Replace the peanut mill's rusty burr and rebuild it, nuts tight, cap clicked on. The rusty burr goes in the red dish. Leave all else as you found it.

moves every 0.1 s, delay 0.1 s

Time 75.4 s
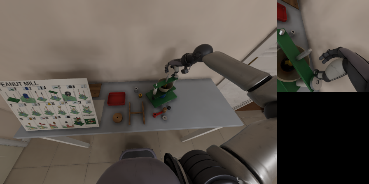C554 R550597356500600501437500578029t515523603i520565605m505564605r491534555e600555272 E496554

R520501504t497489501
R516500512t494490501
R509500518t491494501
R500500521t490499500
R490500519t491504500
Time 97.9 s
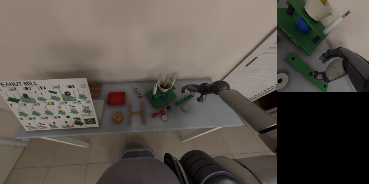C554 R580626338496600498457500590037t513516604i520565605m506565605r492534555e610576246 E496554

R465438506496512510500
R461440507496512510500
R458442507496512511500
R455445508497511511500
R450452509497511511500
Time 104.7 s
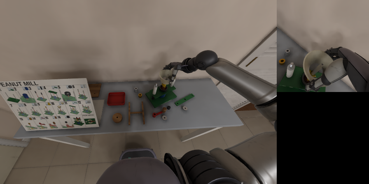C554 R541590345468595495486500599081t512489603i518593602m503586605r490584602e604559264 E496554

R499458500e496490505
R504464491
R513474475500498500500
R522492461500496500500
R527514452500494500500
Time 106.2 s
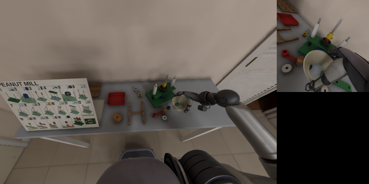C554 R560617313469594488465500594081t513489602i517592602m503585605r490584602e607588229 E496554

R503545493
R501532496
R500520498500499500500
hold
hold
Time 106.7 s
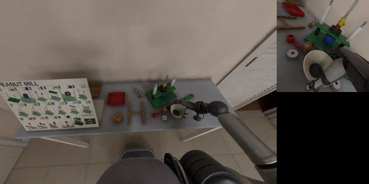C554 R562632310470594487461500592081t513489602i517592602m503585605r490584602e606590224 E496554

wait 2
Rt499504501i500495502m501496501
Rt499501500i500498500m500499500
Rt500499500i500501500m500501500r500501500
Rt500498499i499502499m500502500r500503500
Rt500497498i499504498m500503500r500504500
Rt497497498i500504497m500504500r500505500
Rt499493497i500507495m500513494r500513494
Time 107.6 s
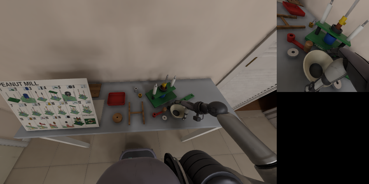C554 R562633310470594487461500592081t513486601i517595600m503588605r490588602e606590224 E496554

Rt500495498i501505497
Rt501496498i500501500m500508495
hold
R499499500
R499494500i500499501
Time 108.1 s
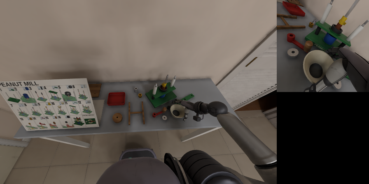C554 R562633310470594487461500592081t513480598i517599598m503599599r490600596e606590224 E496554

R498486501499501500500
R497471506499504501500e501501506
R495457513499508502500
R492447520499513503500
R490442526499516504500
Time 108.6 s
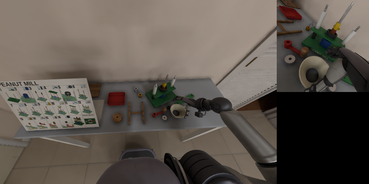C554 R561624312468594488466500594081t513480598i517599599m503599599r490600596e606590225 E496554

R488441530499519505500
R487442534499520506500
R486444537499520506500
R485447540500520506500
R483454545500520506500
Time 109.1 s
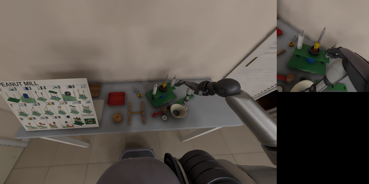C554 R556602325460591495490501599081t513480598i517599599m503599599r490600596e609582237 E496554

R481464548500520506500
R482481545501515505500
R485496537501510503500
R490503523
hold
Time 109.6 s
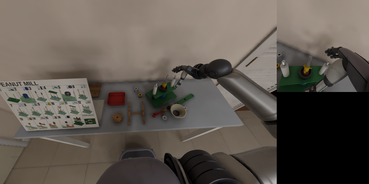C554 R550592342454589504511501599081t513480598i517599599m503599599r490600596e609568253 E496554

R498501504
hold
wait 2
Rm500499500
Rt500502502i499498502m500486502r500493502
Rt501505504i497494504m500455493r500467502
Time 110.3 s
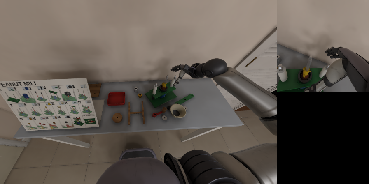C554 R550593344454588505512500599081t513480598i517599599m503599599r490600596e608567256 E496554

Rt500508505i496491505m501443474r501439481
Rt500508504m502455463r501445464
Ri498495502m502479473r502467462
Rm501495488r501491478
Rm500499494r501498492
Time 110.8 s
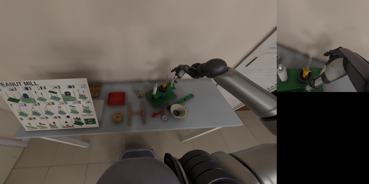C554 R550593344454588505512500599065t513487603i513590603m505540572r491537573e608567256 E496554

Rm500499496r501499495
R496505500t500508501i500492501r500500495
R490514500t500512501i500488501
R484524500t500513501i500488501
R481530500t500512500i500487500
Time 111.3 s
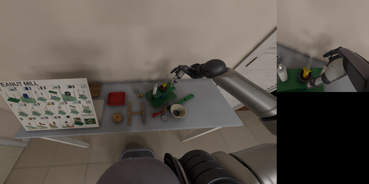C554 R549594344454588505512500599051t513496604i513582605m505536563r492533556e608567256 E496554

R482530501t500512500i500486500
R484526501t500513500i500487500
R488519501t500502500i500499500
Rt500505500i500496500m500500499r500500499
R496505500t500499500m500501500r500501500
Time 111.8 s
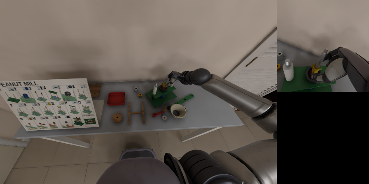C554 R543604344454588505512500599026t513512605i513564605m505536563r491533555e607566259 E496554

Rt500503500i500495500
Rt500504500r500500501
Rt500505500
Rt500502500i500498500
Rt500503500i500497500m500499500
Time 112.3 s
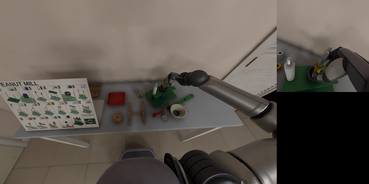C554 R542606344454588505512500599021t513516605i513561605m505537562r491534556e607566260 E496554

Rt500505500i500496500
Ri500496500
Rt500505500i500496500
Rt500505500i500495500
Rt500505500i500495500
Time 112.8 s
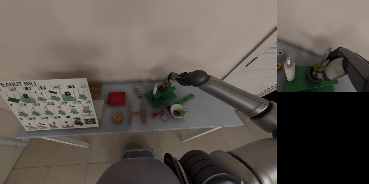C554 R542606344454588505512500599013t513521605i513556605m505536562r491534556e607566260 E496554

Rt500505500i500495500
Rt499505500i500495500
Rt500502499i500497499
Rt500507498i501493498m500500499r500500498
Rt501512496i502489496m500500497
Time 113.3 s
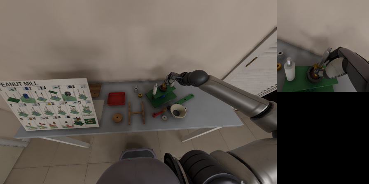C554 R542606344454588505512500599006t513525605i513552606m505536562r491534556e607566260 E496554

Rt501513496i502488496r500500497
R499493499t501514496i502487496m500500497
R499482499m500500497r500500498
R499471499r500500498
R499462500i502487495m500500497r500500498
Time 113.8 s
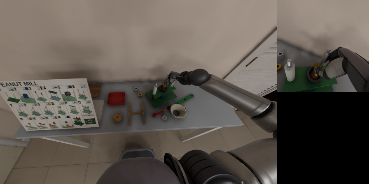C554 R542603344454588505512500599005t513527604i513551606m505536558r491534552e607566259 E496554

R499458500500500500500
R499456500m500500497r500500498
R499456500
R499456499
R508464494500501500500m500501498r500501498
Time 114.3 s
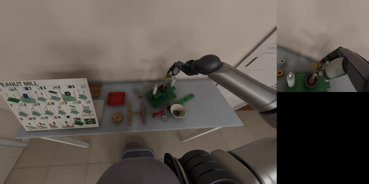C554 R542587344453588505512500599005t513527605i513551605m506536555r491534550e606562260 E496554

R523478485500502500500
R539500481500505500500
R549521485500507500500
R551538494500508500500t502513496r500501499
R547549504500509500500
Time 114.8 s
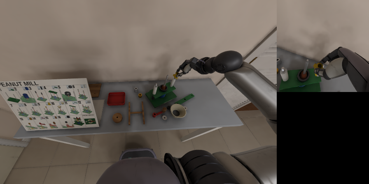C554 R554584340454588508517500598005t513527605i513551605m506537553r491535548e608567254 E496554

R543556511500509500500
R539559515500510500500
R535561518500510500500
R532562519500510499500
R529564520500510499500
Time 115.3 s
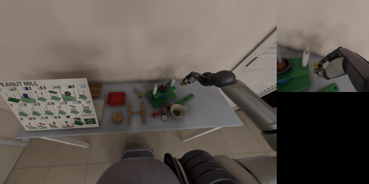C554 R570606345454588514530501596005t513527605i513551605m506537553r491536547e610576246 E496554

R526565520500510499500
R522562517500508500500
R516555513500506500500
R510543508
R504531504
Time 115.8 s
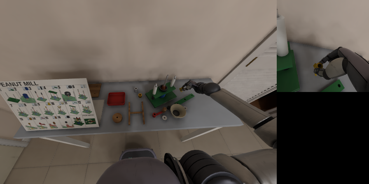C554 R580630352456588518540501592005t513527605i513551605m506537553r491536547e609574251 E496554

R501519502
hold
hold
hold
hold
Rt500510497i502491497
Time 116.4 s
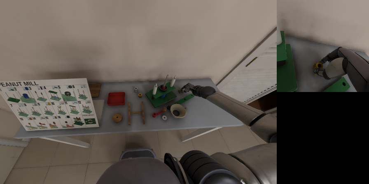C554 R581636353457588519541501591005t514527605i513551605m506537553r491536547e608572255 E496554

Rt500503499i501497499
Rt500499500i500501500
Rt500498500i499502500
Rt500497500i499503500
Rt500496500i500504500
Rt499491500i500508500m500501503r500499504
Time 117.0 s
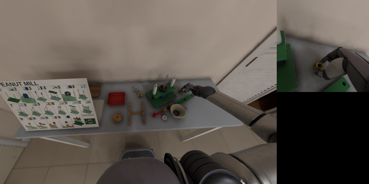C554 R581636353457588519541501591009t514524605i513554605m506537553r491536547e608572255 E496554

Rm500500505r500498505
Rt499495500r500498506
Rt500499500m500500505r500499505
Rm500500504
R499494499t500501500m500499504
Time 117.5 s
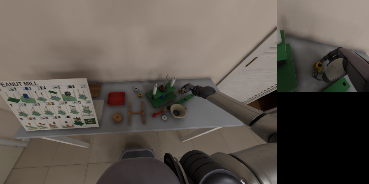C554 R580637353457588519541501591021t513516605i513561605m506537558r491533553e608572255 E496554

R497486497
R492470491500498500500
R485455482500495500500
R477444475500491500500
R471440470500488500500r500500501
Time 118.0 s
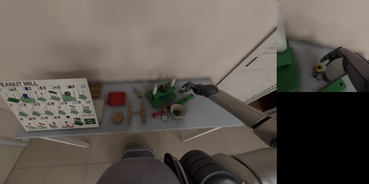C554 R579630351456588518540501592019t513517605i513562605m506536562r491533555e609574251 E496554

R464440470500486500500
R458442473500486500500
R451446482500486500500
R447452493500486500500
R450464505500489500500
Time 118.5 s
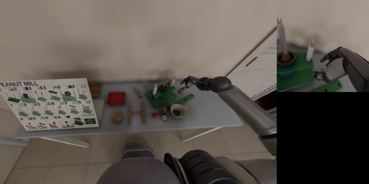C554 R565607340454588511524500597019t513517605i513562605m506536562r491533556e610578244 E496554

R458477513500492500500
R472488513
hold
hold
hold
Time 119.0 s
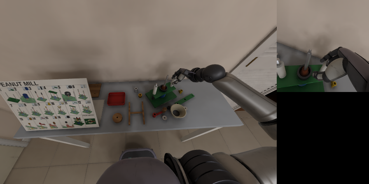C554 R551597343453588506513500599019t513517605i513562605m506536562r491533556e609569254 E496554

hold
R492512501
R485524502
R480534502500499499500
R478536503
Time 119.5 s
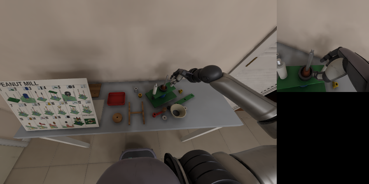C554 R549600343453588506513500599019t513517605i513562605m506536562r491533556e608568255 E496554

R481533502
R484526501501499500500
R490516500
R494508500
hold
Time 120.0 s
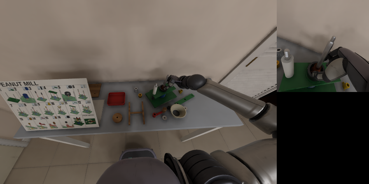C554 R543611344453588506512500599019t513517605i513562605m506536562r491533556e607566259 E496554

hold
hold
hold
Rt500506500i500495500
hold
Ri500495500
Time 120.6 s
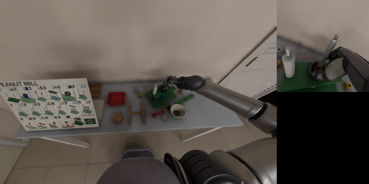C554 R542613344453588506512499599016t513520605i513560605m506536562r491533556e607566260 E496554

Rt500505500i500495500
Rt499504500i500495500
Rt499504500i500495500
Rt499500500i501494500
Rt500504499i500496499
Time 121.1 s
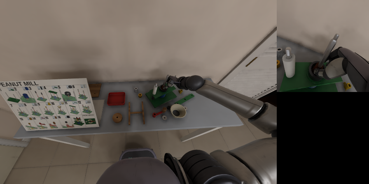C554 R542613344453588506512499599008t513525605i513554606m506536562r491533556e607566260 E496554

Rt501510497i501491497m500500499r500500498
Rt502516495i502487495m500500497
R499493499r500500497
R499481499t501516495i502486495m500500497
R499469500m500500497r500500498
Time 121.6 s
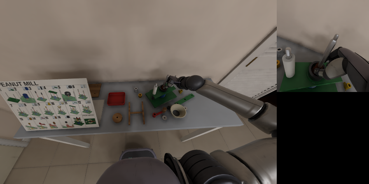C554 R542612344453588506512499599006t513526604i513552605m506537559r491534553e607566260 E496554

R499460500r500500498
R499455500t502515495m500500497r500500498
R499453499
R498453499m500500497r500500498e499492501
R498452499e498492503
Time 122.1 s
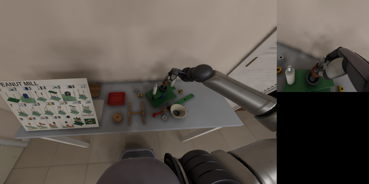C554 R542597344453588506512499599006t513526604i513552605m506537555r491534551e607564259 E496554

R499453500
R499453500m500501499r500501498
R490460499
R473474497500500500500
R456494495500501500500
